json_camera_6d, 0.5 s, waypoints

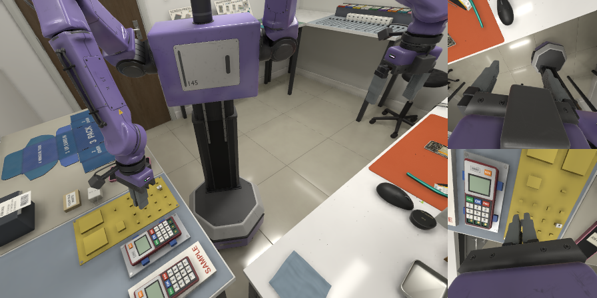R -240 153 600, -4 85 53, -87 -29 40, 9. L 447 -142 556, 7 74 67, -99 13 -3, 94. Base. Camera 559, -7 -74 -67
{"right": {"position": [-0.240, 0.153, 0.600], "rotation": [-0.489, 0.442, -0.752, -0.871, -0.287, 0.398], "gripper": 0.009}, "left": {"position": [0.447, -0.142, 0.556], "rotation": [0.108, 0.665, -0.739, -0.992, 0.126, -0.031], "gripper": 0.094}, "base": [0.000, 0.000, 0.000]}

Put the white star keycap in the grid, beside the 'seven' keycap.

{"right": {"position": [-0.153, 0.190, 0.549], "rotation": [0.349, 0.429, -0.833, -0.924, 0.306, -0.230], "gripper": 0.007}, "left": {"position": [0.446, -0.143, 0.556], "rotation": [0.108, 0.665, -0.739, -0.991, 0.127, -0.030], "gripper": 0.094}, "base": [0.000, 0.000, 0.000]}
